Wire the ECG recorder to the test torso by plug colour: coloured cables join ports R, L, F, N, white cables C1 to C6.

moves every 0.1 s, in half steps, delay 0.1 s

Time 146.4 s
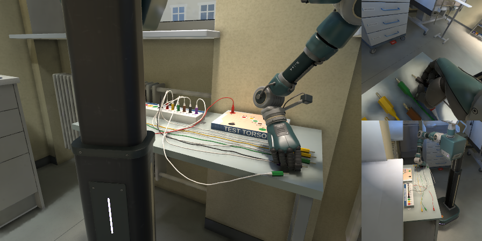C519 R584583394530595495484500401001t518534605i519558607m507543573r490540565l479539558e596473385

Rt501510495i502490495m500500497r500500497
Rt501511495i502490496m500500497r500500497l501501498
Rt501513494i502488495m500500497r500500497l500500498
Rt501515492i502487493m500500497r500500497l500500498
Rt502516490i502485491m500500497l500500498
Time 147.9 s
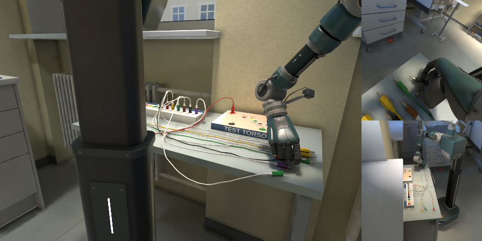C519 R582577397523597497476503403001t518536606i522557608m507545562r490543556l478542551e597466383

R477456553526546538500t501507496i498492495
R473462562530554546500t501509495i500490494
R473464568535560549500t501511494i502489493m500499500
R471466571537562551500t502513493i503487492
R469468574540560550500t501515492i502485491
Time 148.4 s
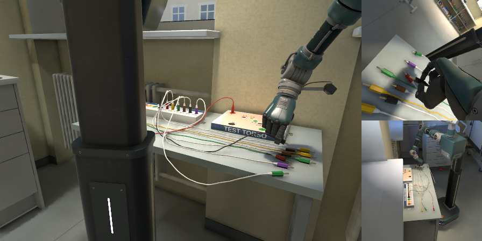C519 R574567413490597520434509426001t518535605i521557608m507545562r490543555l478542550e597452379

R464472583544558548500t502517490i501484489
R459476597550556540500
R453482610555554534500t502518490i504482488
R449488617558550526500
R447494618560548520500
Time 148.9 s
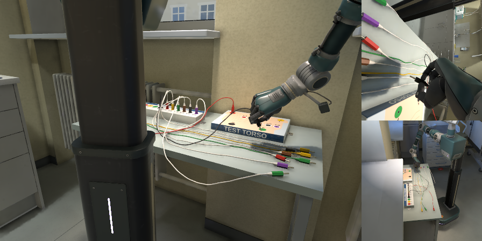C519 R564561440481573565406504467000t518536605i518557608m507545562r490543555l478542550e597453379

R448500614556544515500
R452508609552540512500
R461514591541534509500
R470518565531526506500e491568528
R480516540519516505500
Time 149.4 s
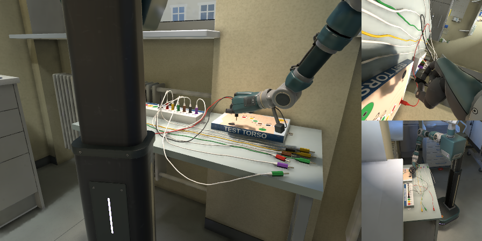C519 R555562465500542591400501499000t518536606i518557608m507545562r490543555l478542550e596470385

R486512522510508503500
R492508507504504501500t501513494i503486491
Rt501508496i502490494m500501499
Rt501508497
Rm500500501
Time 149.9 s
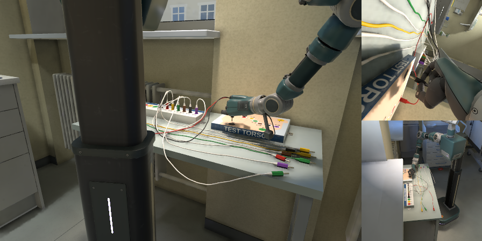C519 R554564468503537593400500503001t518536606i518557608m507546561r490543555l478542550e596474387

hold
hold
hold
hold
R495502494506500495500
R493506490512500491500
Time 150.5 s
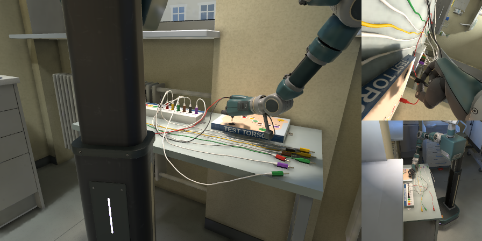C519 R554564468503537593400500503001t518535606i518557608m507545563r490543555l478542550e595474386

R494510488512500491500
R496510492509500494500
R498512496
R497510498
R498508496
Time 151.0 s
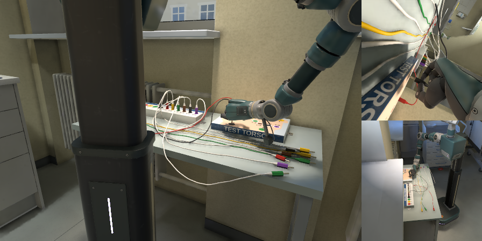C519 R553567467504529595400505503001t518535606i518557608m507545563r490543555l478542550e595477387

R496506495
R496504495
R498502496
Rt501511494i502489493
Rt502513493i503487492
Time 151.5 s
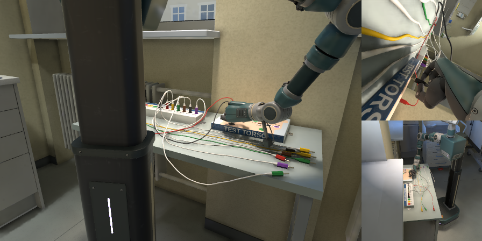C519 R553568466504529595400505503001t518535607i518557608m507545563r490543555l478542550e594478387

Rt502514492i503486491
Rt502516490i503484489
Rt502518489i504483488
Ri504482487
hold
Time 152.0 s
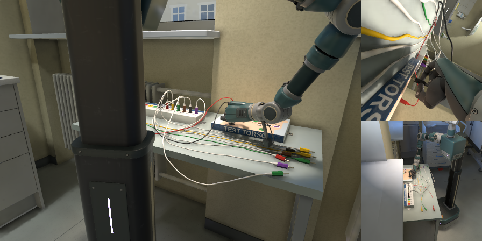C519 R553568466504529595400505503001t518535607i519557608m507545563r490543555l478542550e594478387

Rt503519489
R498502499t503523485i505478483
R498506499497500500500t504524484i506477482
R500510497496500502500t504524483i506476481
R498514496t504524483
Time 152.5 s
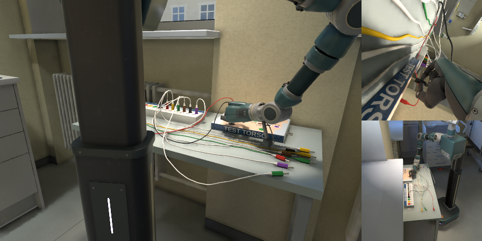C519 R553568466504530595400505503000t517536607i518557608m507545563r490543555l478542550e594478387

R499520494
R499522492499500502500
R499524492
R499528492
R500524493
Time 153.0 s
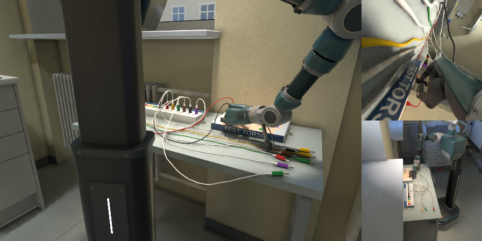C519 R553571466504530595400503503000t515537606i518557609m507545563r490543555l478542550e593481388

hold
hold
R499518492
hold
R499500502500500500500
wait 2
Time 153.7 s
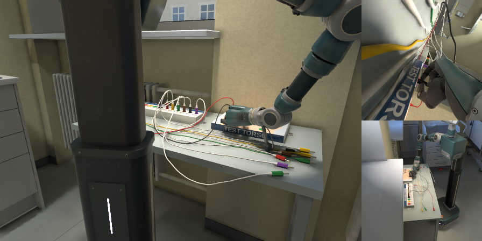C519 R553571466504531595400503503000t515537606i518558609m507545563r490543555l478542550e593481388

hold
R497498500
hold
hold
R498500499
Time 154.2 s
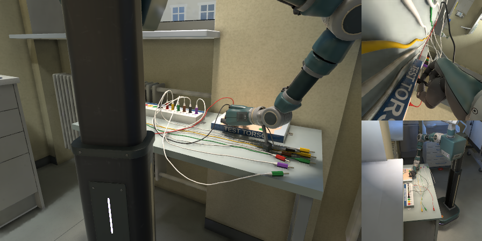C519 R553571466504530595400503503000t516537606i518557609m507545563r490543555l478542550e593481387

Rt505523484i506477482
R498506496t502512493i503487492
R499514492498500499500t500499500i500499500
R499516492497500498500i500501500
R499510494t501498500i500502500
R498498499t501498500i500502499
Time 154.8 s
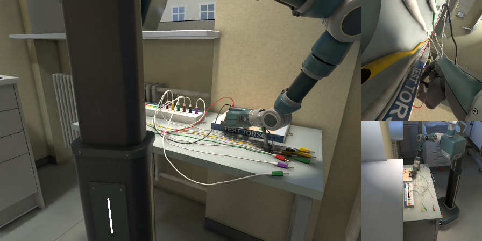C519 R553573465504531595400503503002t516535606i518559610m507545563r490543555l478542550e593482388

R497492500t500496500i499503499
R497490498502500501500t500495500i499506499m500499505r500499502l500499501
R496488495t501496500m500498507r500498506l500498505
R497486485500498500500i500502499m500498507r500498504l500498504
R496482472498498499500t501499500m500500506r500498506l501499506
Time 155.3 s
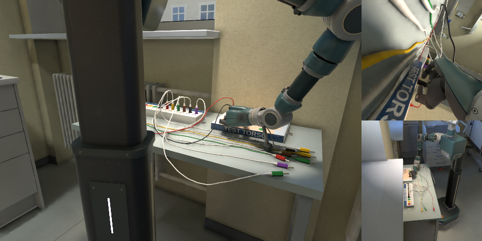C519 R553571464503531595400503503009t517530606i517565608m507543570r490541560l478540554e594480387

R498474456490494493500t501500500r500499505
R498462443481490488500m500501503l501500504
R502454438469482481500r500500502l500500502
R507456435458476476500
R515468441455474473500r500500501
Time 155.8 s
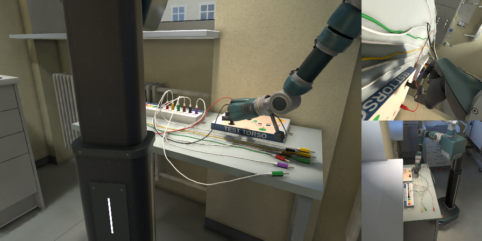C519 R553563451498549587402514490010t517530606i518565608m507544574r490540565l479539559e597461381

R518484451458478476500
R519494459463480479500
R518498463465482481500
R521502463465482481500
R519506462463482479500
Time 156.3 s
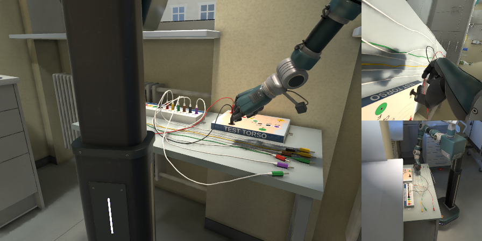C519 R558561440496575566409525467010t517530606i518565608m507544574r490540566l479539559e597449378

R522506461461480478500
R520508460460478477500e501496518
R524510453452474471500
R528512443443470466500
R535512441439468461500
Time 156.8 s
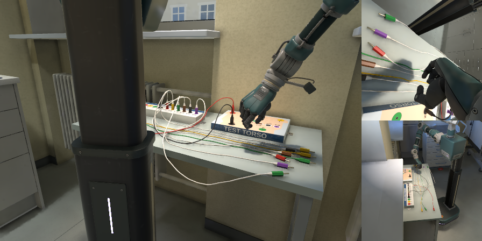C519 R564564427504594533425525439010t517530606i518565608m507544574r490540566l479539559e598450382

R536514439439468461500
R535518441441468462500
R530524445445470466500
R522532454453476472500
R516538462464482478500
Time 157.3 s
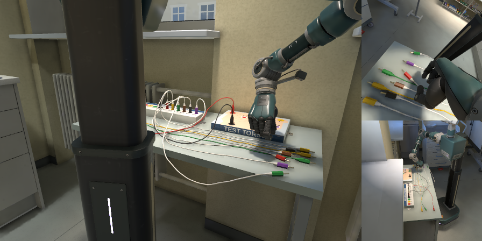C519 R574570412529595491449508414010t517530606i518565608m507544574r490540566l479539559e595475381

R510542470475488486500
R507538478484492491500
R504528485491494496500
R500518490
R499508494498498499500
